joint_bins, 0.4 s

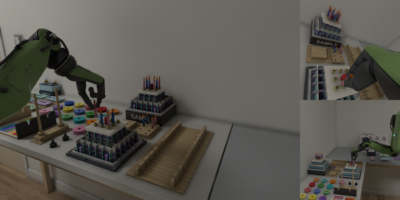R joints -11 33 132 -90 56, 407 -324 161, 10 -3 -99, 76 -64 9, 0, tips 15 37 124, 16 56 126, 7 43 67, -10 42 59. Torso joints 846. Base. Camera -100 -729 367, 88 37 -29, 39 -92 0

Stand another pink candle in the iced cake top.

125 128 124 136 128 0 128 128 128 128 128 128 128 128 128 128 128 128 128 128 128 128
